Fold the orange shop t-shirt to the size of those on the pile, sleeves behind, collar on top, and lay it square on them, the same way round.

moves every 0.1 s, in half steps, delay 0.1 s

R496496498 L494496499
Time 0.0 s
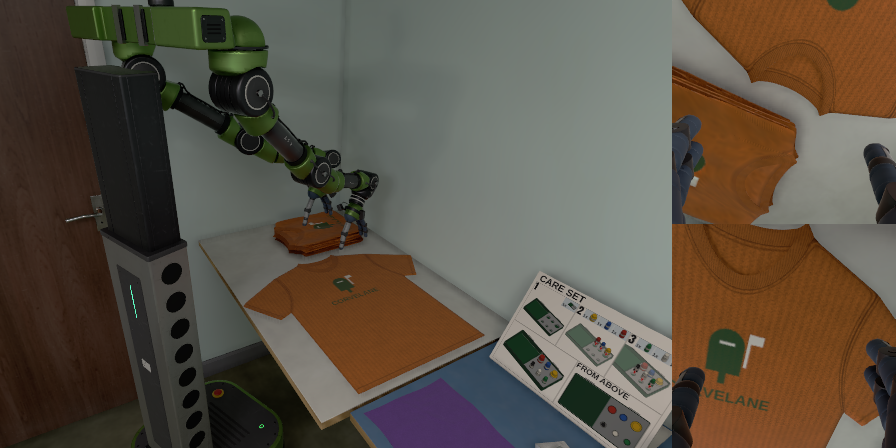C525 R522691630500600500560500580126t500425646i512574647m488574647e483605579 L486677652500600500440500420126t500575645i512426647m488426647e423593628

B499496496
B497487485
R499498496 B494475470
B490463457
B488454448
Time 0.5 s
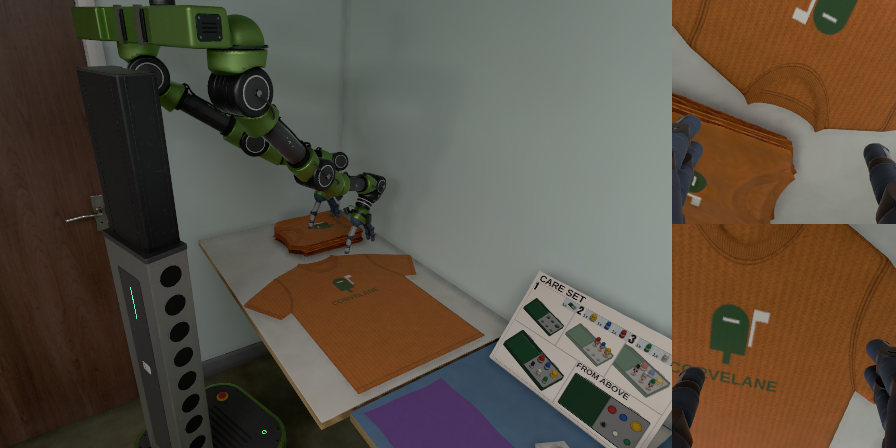C525 R531691617500600499565500576126t500425646i512574647m488574647e488605570 L496677641500600499435500424126t500575645i512426647m488426647e431593622

L504496485 B486449441
B485447438
B486449440
B487455447
L487496507 B489463456
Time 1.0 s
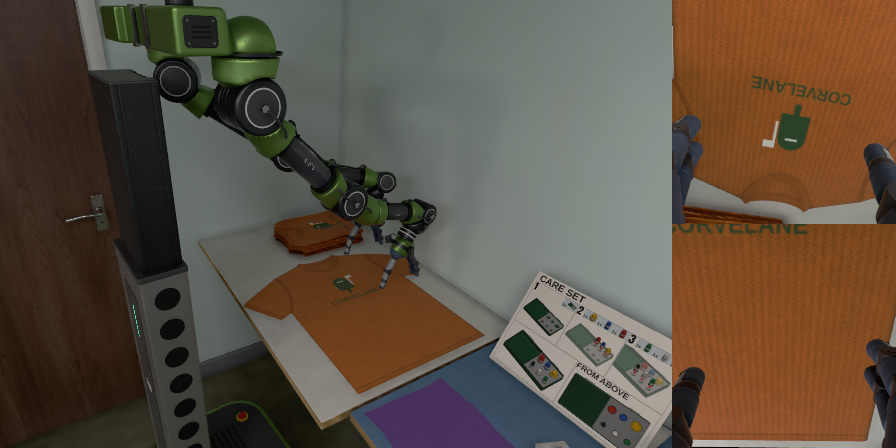C525 R561692557499600500581500559126t500425646i512574647m488574647e508605524 L533677587499600500419500441126t500575645i512426647m488426647e463593587

B493473467
B497485481
hold
hold
hold
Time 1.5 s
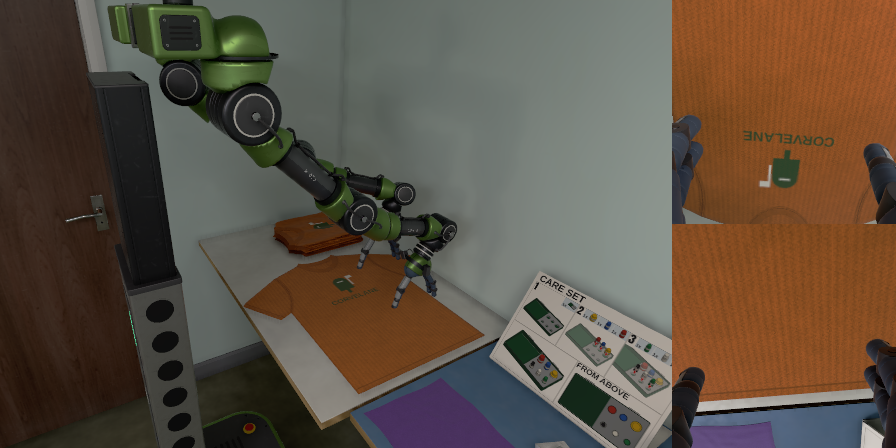C525 R567691534500600500585500552126t500425646i512574647m488574647e513604502 L542677568500600500415500448126t500575645i512426647m488426647e475593569

hold
hold
hold
hold
hold
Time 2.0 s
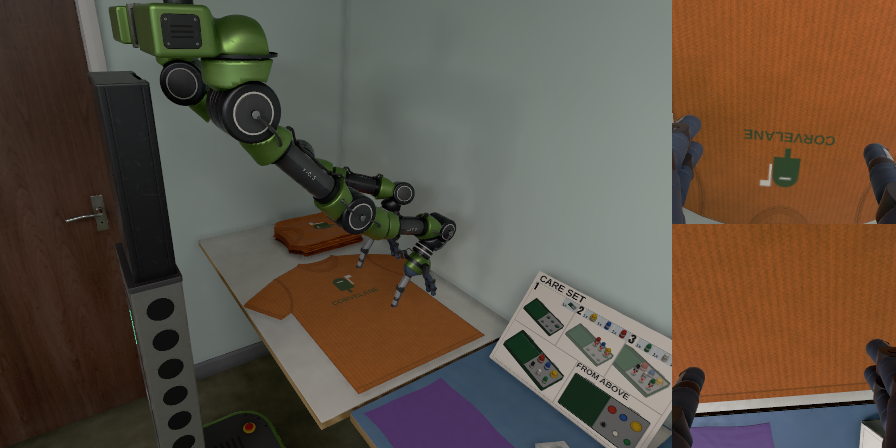C525 R567691535500600500585500552126t500425646i512574647m488574647e513605502 L541677568500600500415500448126t500575645i512426647m488426647e475593569

hold
hold
hold
hold
hold
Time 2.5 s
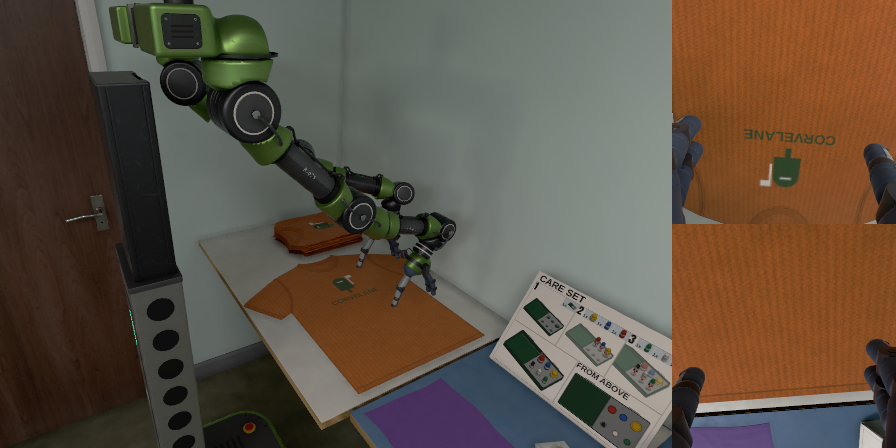C525 R567691535500600500585500552126t500425646i512574647m488574647e513605502 L541677569500600500415500448126t500575645i512426647m488426647e475593569

R505496496499506496500t500507500i500493500m500493500 L497498510503494498500t500492500i500508500m500508500
R512496496499512491500t500512500i500488500m500488500 L499500523508488497500t500488500i500512500m500512500
R523496494497520485500i500489500m500489500 L501500539512478496500t500488500i500512500m500512500
R530496491495526479500t500511499i500490499m500490499 L502500550514472495500t500489500i500511500m500511500
R536494489492532476500t500511500i500489500m500489500 L503502559516466496500t500489500i500511500m500511500
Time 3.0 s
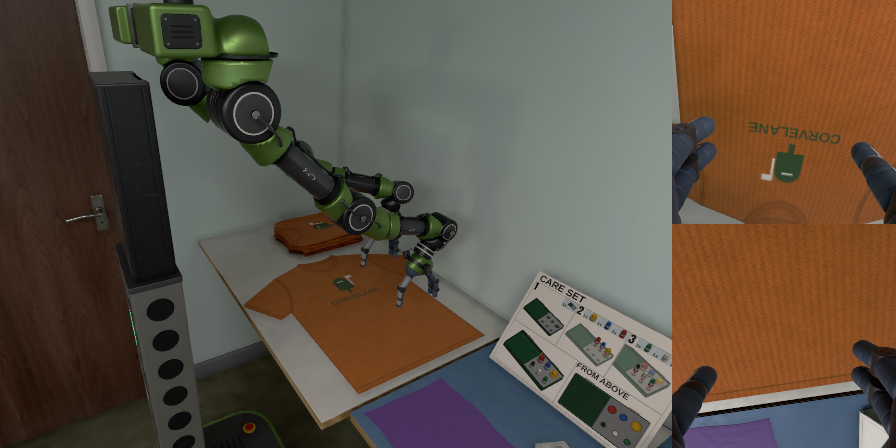C525 R570691534505600499589496546109t500436646i512562647m488562647e513605501 L542678572501600505419503441108t500563646i512438647m488438647e474594570

R539494486494536475500t500511500i500489500m500489500 L504502564518462494500t500489500i500511500m500511500
R540492484494538475500t500512500i500488500m500488500 L501500566520460493500t500489500i500511500m500511500
R540490484494540475500t500511500i500489500m500489500 L498500566520460493500t500489500i500511500m500511500
R537488483495540476500t500501500i500500499m500500499 L496500567517458493500t500499500i500500499m500500499
R534488483497540475500t500508500i500494500m500494500 L496498567517458493500t500492500i500506500m500506500
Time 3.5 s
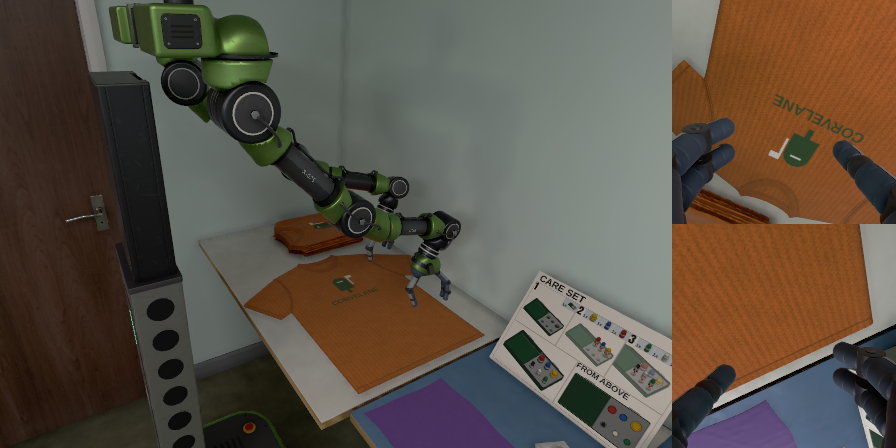C525 R580690531521597490596481522076t500453646i512546647m488546647e513606500 L544678586502598518439515423077t500548646i512454647m488454647e471597574

R533488481497540475500t500503500i500497500m500497500 L494498563515458494500t500498500i500503500m500503500
R530486481498542477500t500504500i500495500m500495500 L491496563515458494500t500496499i500505500m500505500
R530484481499542478500t500505499i500495500m500495500 L490496561515458494500t500496499i500504500m500504500
R528486480499542478500t500517498i500487499m500487499 L489496560514456492500t500483498i500512499m500512499
R526486481499542481500t500505500i500496500m500496500 L488496558513456493500t500495500i500504500m500504500
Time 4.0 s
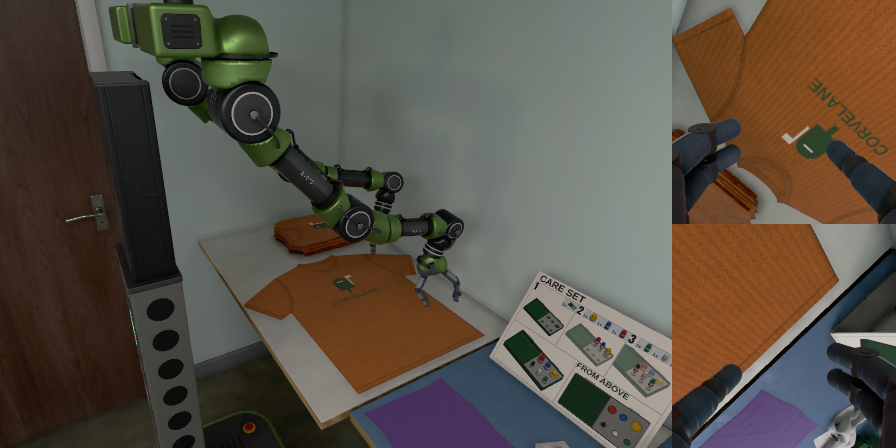C525 R588687527532592480594466493067t500458645i512542647m488542647e512608497 L543678600499596529466527410067t500543645i512458647m488458647e468599578

R523484481499544481500t500497500i500501500m500501500 L487494557513456493500t500502500i500499500m500499500
R522482482502544482500 L485494558511456495500
R519484482502544482500 L483494554510456493500
R516484481503544483500 L480494554510456493500i500499500m500499500
R516484481506544484500 L480494551510456493500
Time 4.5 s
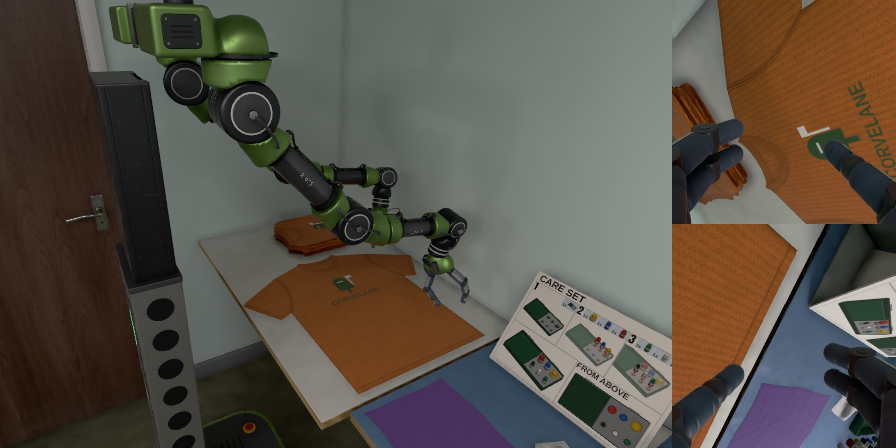C525 R592685523536588470583455468064t500459645i512540646m488540646e511609495 L541678611493593535494534406065t500541645i512459647m488459647e464602582

R514484482506546484500 L480494551510456493500
R513484483506546484500 L479494550507456493500
R510484483505546486500 L478494545506456491500
R508484484508546487500 L478492545504456492500
R508484487509546489500 L479492542504456492500
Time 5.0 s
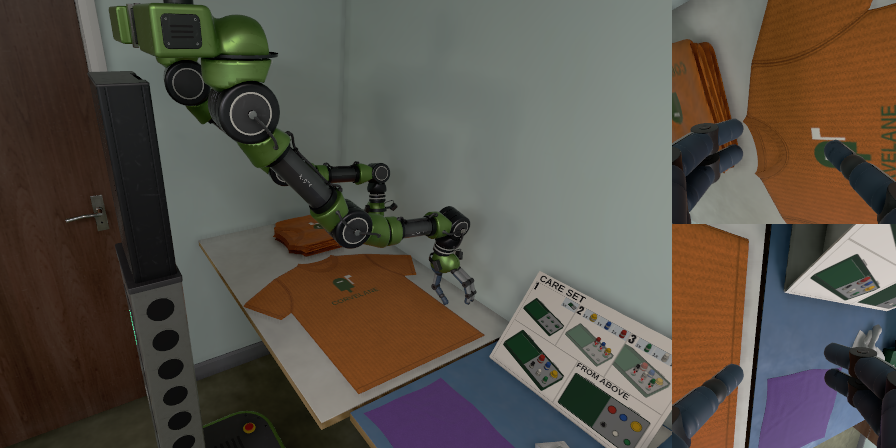C525 R596682520534585461563448442065t500458645i512540646m488540646e511610494 L537677622486592537526539412065t500542645i512459647m488459647e460605585

R506486488509544489500 L477494544504456492500
R505486489509544489500 L478494541503456490500
R503486490512546489500 L476494539503454490500
R503486490513546491500 L478492538502454489500
R503486493513546491500 L479492535500456490500
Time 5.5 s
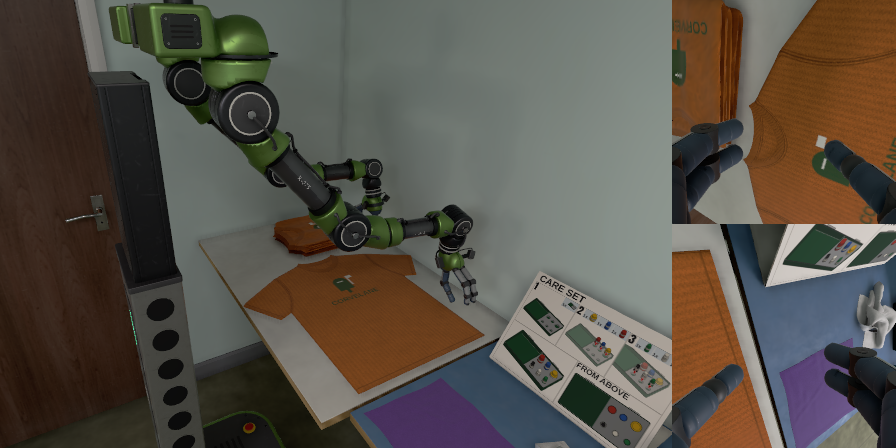C525 R598679517527586456532449420065t500458645i512540646m488540646e510611492 L532675632480592533558538428065t500542645i512459647m488459647e456608588

R501488494514544492500 L479492535500456490500
R500488497514544492500 L480492534500456490500
R500488497515544494500 L480492534499456488500
R500486500517546493500 L479492532499456488500
R501486502518546494500 L481492531498456487500
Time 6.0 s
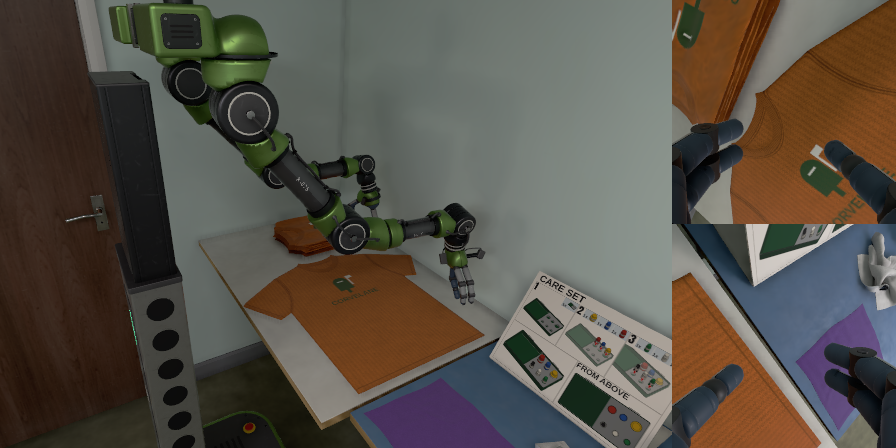C525 R598677516518589458505456410065t500458645i512540646m488540646e509612490 L529674638477594526578534448065t500542645i512459647m488459647e452610591

R501486504518544494500 L481492531498456487500
R502486506519544496500 L482490530497458485500
R500486507521544495500 L482490530497458485500
R501486509522544496500 L484490529494458485500
R503484510522542496500 L484488529494458485500
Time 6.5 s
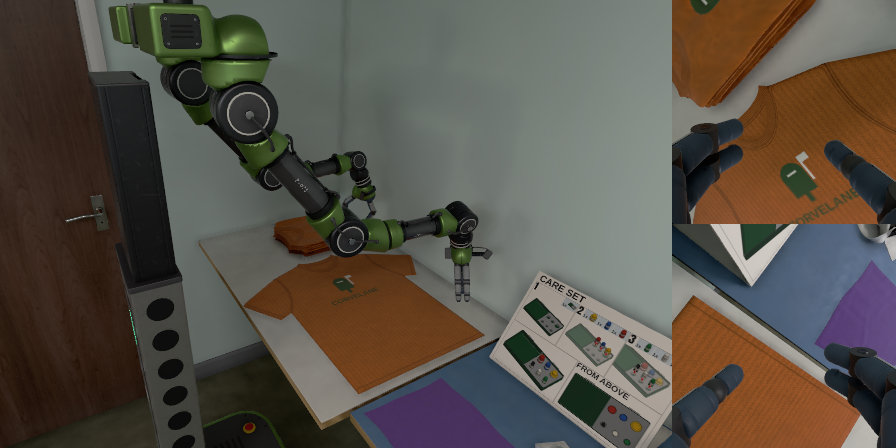C525 R599675518508594467470471409065t500458645i512540646m488540646e509613488 L525673645480597516595523477065t500542645i512459647m488459647e447612592

R504484512523542498500 L485486528494458485500
R505482514525542497500 L485488528496458484500
R506482515526540498500 L485486528494460482500
R504480516526540498500 L487486527494460482500
R506478518526538498500 L490484527493462480500
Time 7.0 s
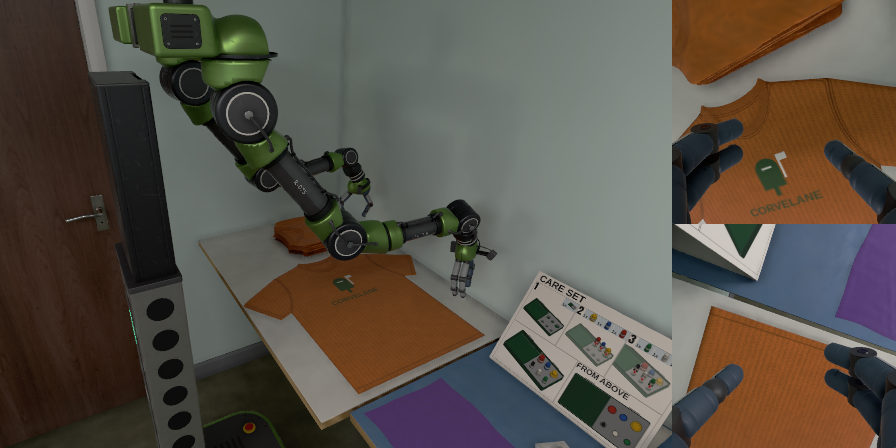C525 R600672521501598483443486419065t500458645i512540646m488540646e508615486 L523670651488599507599511506065t500542645i512459647m488459647e443614594

R504480516526536498500 L490486524493464483500
R505482514522530499500 L491486521494470485500
R504486509517522500500 L492488516495478489500
R502490506512514499500 L494492509497486492500
hold
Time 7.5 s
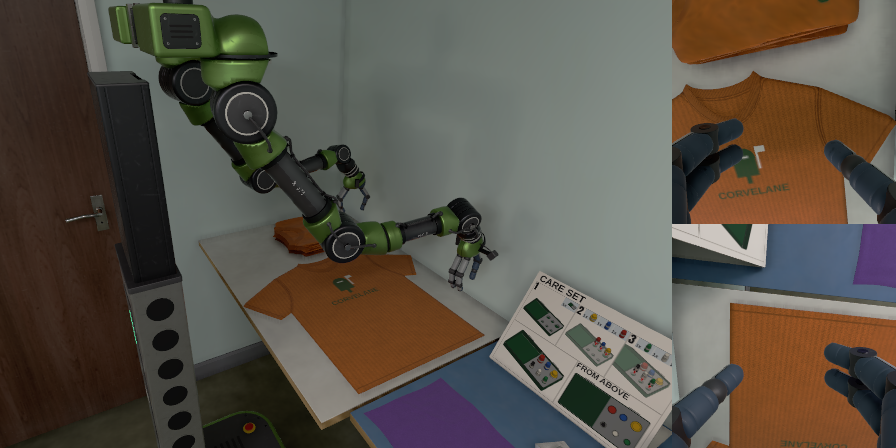C525 R601668525500600498426499432065t500458645i512540646m488540646e507615485 L522668656499600500596501528065t500542645i512459647m488459647e439616595

R498496501
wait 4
R496498498 L496496498
R496496498
hold
hold
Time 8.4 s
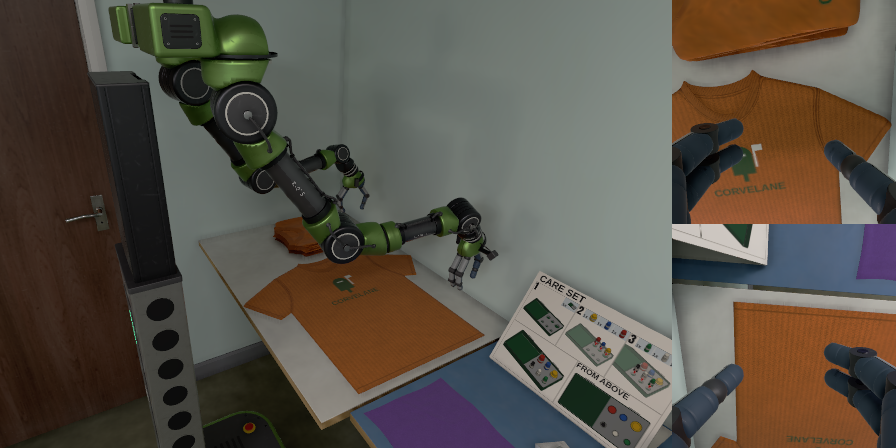C525 R602668525500600500425500434065t500458645i512540646m488540646e506616484 L521668656500600500595500530065t500542645i512459647m488459647e438616595

hold
R497500500 L497500500
R497506500e505502504 L497506500e504504502
R497516500e505514504 L497516500e504514502
R497530500e505530504 L498530497e504530502
R497544500e504542502 L499544498e504542502
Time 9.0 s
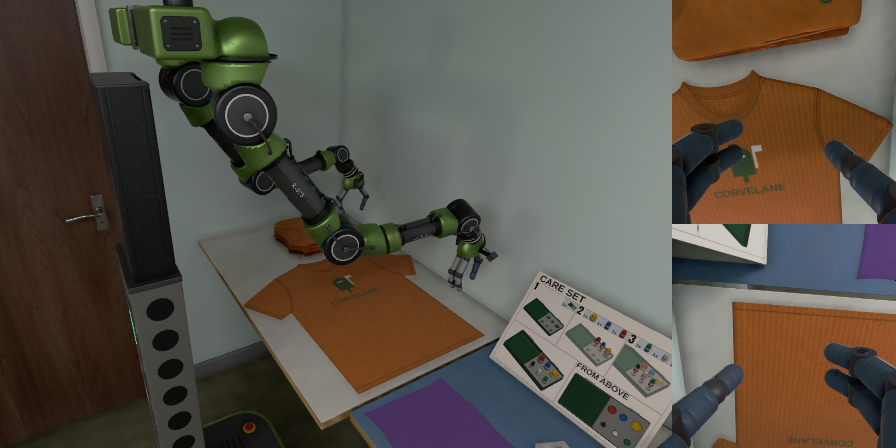C525 R601669525500600500425500434065t500458645i512540646m488540646e506617484 L521669656500600500595500530065t500542645i512459647m488459647e438617595

R499558498e504548502 L499558498e504550502
R499562498e504550502 L497564500e504552502
R499560498e504550502 L497560500e504552502
R499554498e504550502 L496554498e504552502
R497552500e504550502 L497552500e504550502
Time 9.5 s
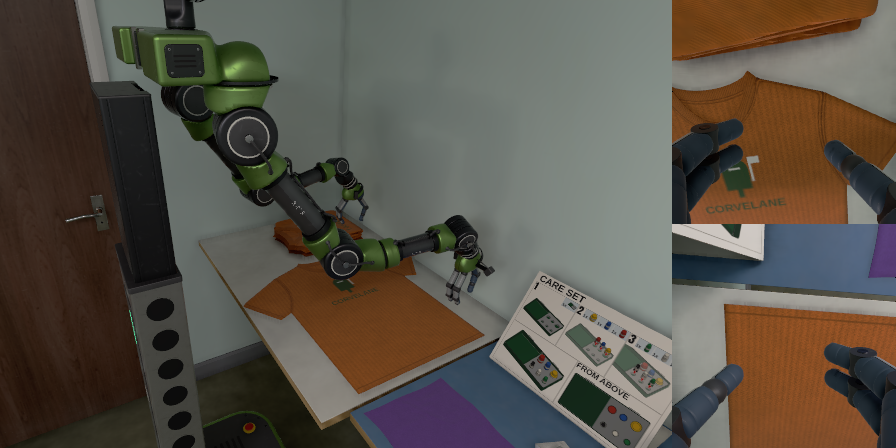C525 R602682525500600500425500434065t500458645i512540646m488540646e506627484 L521682656500600500595500530065t500542645i512459647m488459647e438628595

R497552500e504550502 L499552498e504550502
R497552500e504550502 L499552498e504550502
R497552500e504550502 L499552498e504550502
R499548498e504550502 L497548500e504550502
R499548498e504550502 L497550500e504550502
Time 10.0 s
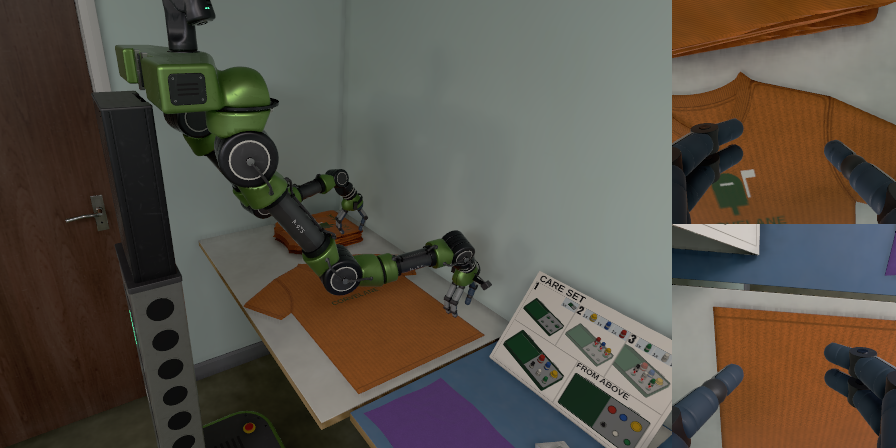C525 R601693525500600500425500434065t500458645i512540646m488540646e506638484 L521693656500600500595500530065t500542645i512459647m488459647e438639595

R499550498e504550502 L497550500e504550502
R497550500e504550502 L499550498e504550502
R497550500e504550502 L499550498e504550502
R497548500e504550502 L499548498e504550502
R497542500e504550502 L497542500e504550502
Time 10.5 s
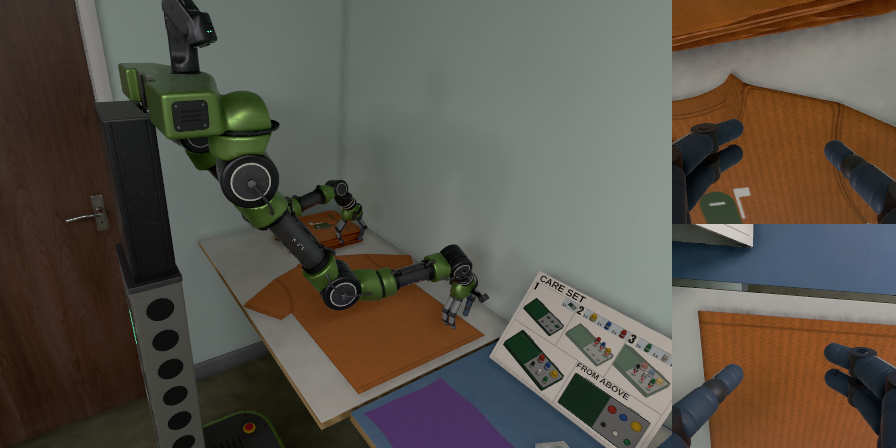C525 R601703525500600500425500434065t500458645i512540646m488540646e506649484 L521703656500600500595500530065t500542645i512459647m488459647e438650595

R499530498e505542504 L497530500e504542502
hold
hold
hold
hold
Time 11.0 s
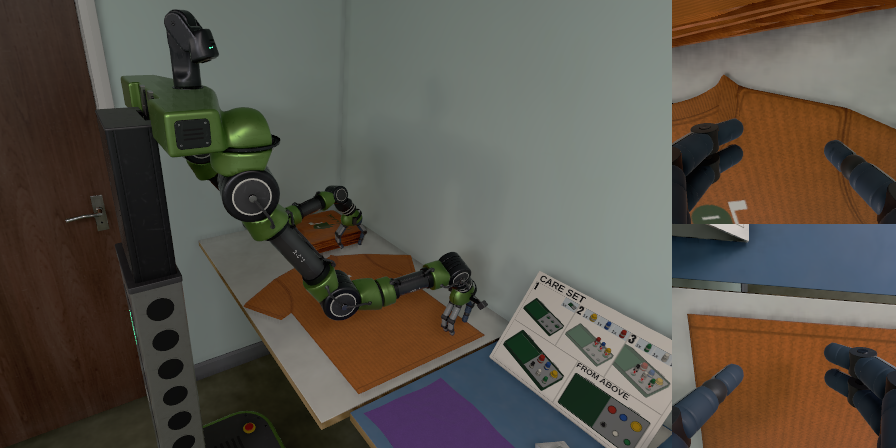C525 R602709525500600500425500434065t500458645i512540646m488540646e506657484 L521709656500600500595500530065t500542645i512459647m488459647e438658595

R497508500 L499508498
R499516498 L498518501
R499526498 L498526501
R502532499 L498532504
R502536499 L498536504
R500538497 L498538504
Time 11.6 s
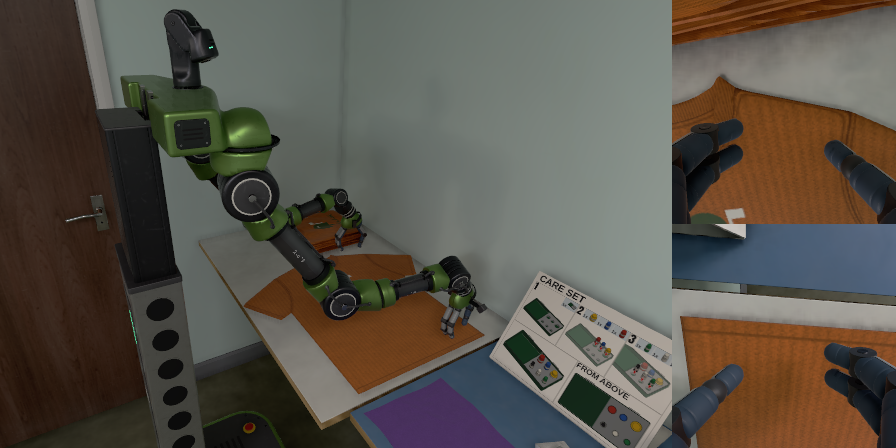C525 R602712525500600500425500434065t500458645i512540646m488540646e506657484 L521712656500600500595500530065t500542645i512459647m488459647e438658595

R500538497 L500538503
R500538497 L500536503
R500534497 L500532503
R499528498 L497528502
R499516498
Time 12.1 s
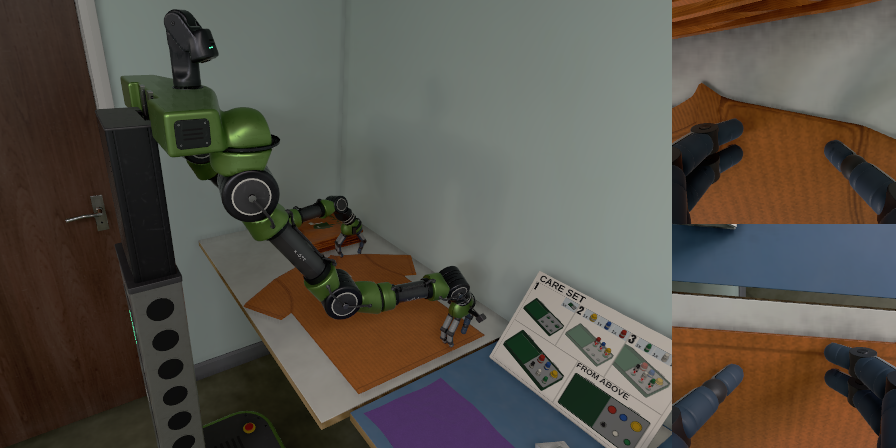C525 R602721524500600500425500434065t500458645i512540646m488540646e507656485 L521721657500600500595501530065t500542645i512459647m488459647e439657596

L497508500
hold
hold
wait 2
R497502500m500501500 L499502498
R497504500 L499504498
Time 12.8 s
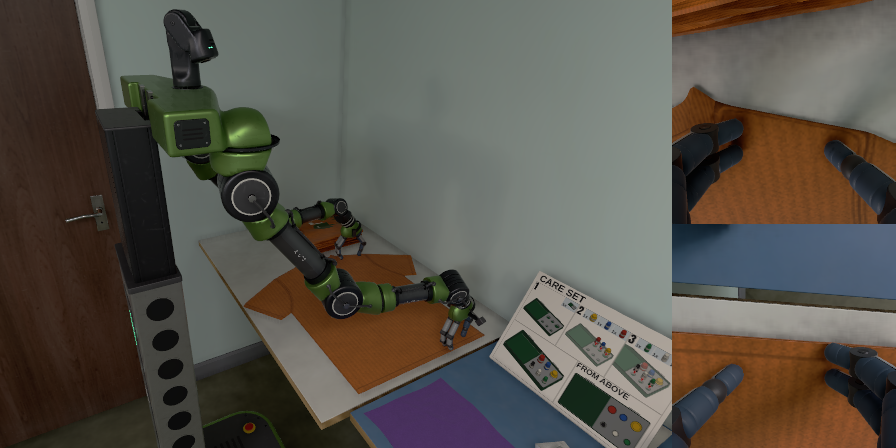C525 R602723524500600500425500434066t500458645i512541646m488541646e508656485 L521723657500600500595500530065t500542645i512459647m488459647e439657596

R497506500 L499506498
R500508500
Ri500501501 L497506500
R499506498500500500500
R497506500m500501501
